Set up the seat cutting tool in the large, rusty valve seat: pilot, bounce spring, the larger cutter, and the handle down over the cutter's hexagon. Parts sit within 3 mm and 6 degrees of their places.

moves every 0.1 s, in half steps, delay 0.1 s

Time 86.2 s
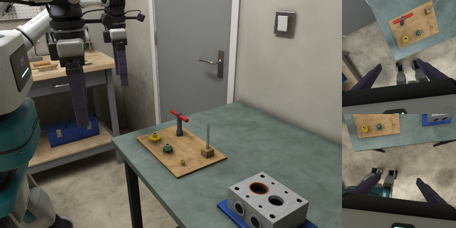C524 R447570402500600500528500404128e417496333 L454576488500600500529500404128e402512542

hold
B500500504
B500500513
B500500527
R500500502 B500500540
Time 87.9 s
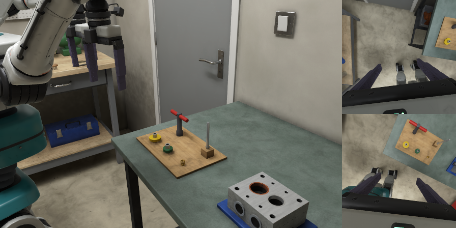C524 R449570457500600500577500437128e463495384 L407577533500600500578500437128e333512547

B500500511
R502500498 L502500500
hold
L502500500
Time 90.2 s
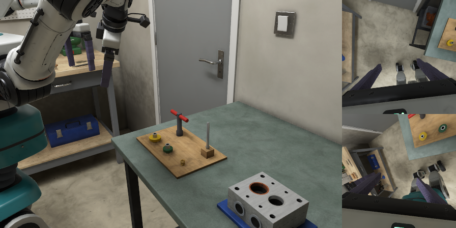C524 R446563477467582547496549413128e462502371 L405577534500600500579500438128e331512547

R552450550524568554500e497530462
R567446544526570560500e498532464
R584448536525570566500e498534464
R603452528526572570500
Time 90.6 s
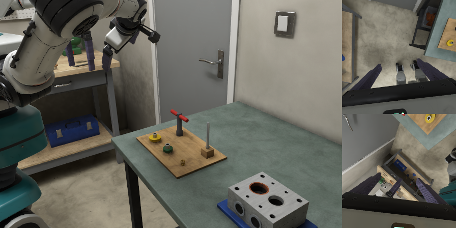C524 R459551489472553580429545445128e462510361 L405576534500600500579500438128e331512547

R618460516527574574500
R630474502526574580500
R638492485527574584500
R645514471528574586500
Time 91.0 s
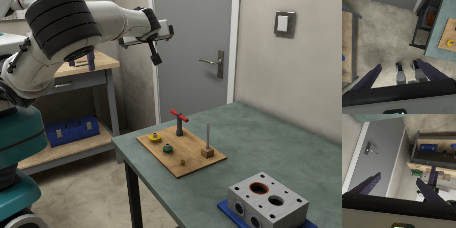C524 R482544492494528596400504493128e462516356 L405576534500600500579500438128e331513547

R646540457526574588500
R639568444525574591500
R626596433525574591500
R610622424526576597500e512550491
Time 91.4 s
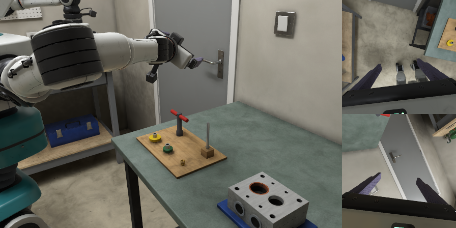C524 R513552483533519592430439538128e463527351 L405576534500600500579500438128e331512547

R581624433531576602500e516542498
R546594457538568596500
R518554488544556584500
R504522507548550577500
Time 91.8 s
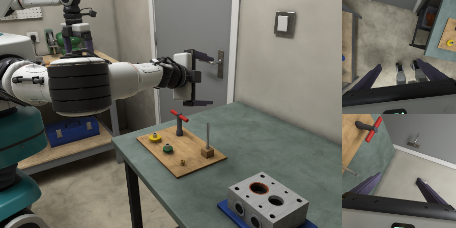C524 R531576469559535573513407534128e466537351 L405576534500600500579500438128e331512547

R501506514551548573500
R499500515550546569500
R500500510548548569500
R499506504547552571500
